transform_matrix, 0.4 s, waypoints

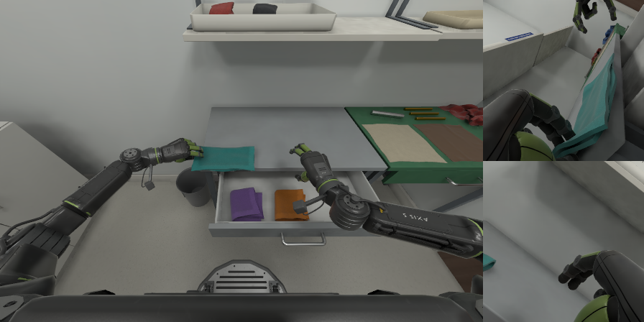R 446 -188 851, 64 12 -76, 75 13 65, 72, tips 15 3 124, 24 90 125, 7 90 125, -10 40 66, -21 39 59. L 540 176 791, 51 -54 -67, 0 78 -62, 9, tips 15 -35 125, 24 -59 125, 7 -58 125, -10 -40 66, -21 -39 60. Base. Head 0 50. Camera 98 0 1280, 64 0 -76, 0 -100 0
right matrix: -0.180 0.746 0.641 0.446 0.984 0.134 0.121 -0.188 0.004 0.652 -0.758 0.851; gripper: 0.072; thumb: 0.015 0.003 0.124; index: 0.024 0.090 0.125; middle: 0.007 0.090 0.125; ring: -0.010 0.040 0.066; little: -0.021 0.039 0.059
left matrix: -0.862 -0.001 0.506 0.540 -0.316 0.782 -0.537 0.176 -0.395 -0.623 -0.675 0.791; gripper: 0.009; thumb: 0.015 -0.035 0.125; index: 0.024 -0.059 0.125; middle: 0.007 -0.058 0.125; ring: -0.010 -0.040 0.066; little: -0.021 -0.039 0.060
base: 0.000 0.000 0.000
head: 0.000 0.870

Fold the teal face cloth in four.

right matrix: -0.180 0.746 0.641 0.445 0.984 0.134 0.121 -0.188 0.004 0.653 -0.758 0.851; gripper: 0.073; index: 0.024 0.091 0.125; middle: 0.007 0.091 0.125; ring: -0.010 0.041 0.066; little: -0.022 0.039 0.060
left matrix: -0.863 -0.003 0.506 0.540 -0.312 0.789 -0.529 0.179 -0.398 -0.614 -0.682 0.791; gripper: 0.000; thumb: 0.017 -0.050 0.119; index: 0.023 -0.051 0.123; middle: 0.006 -0.050 0.122; ring: -0.010 -0.040 0.063; little: -0.020 -0.039 0.057
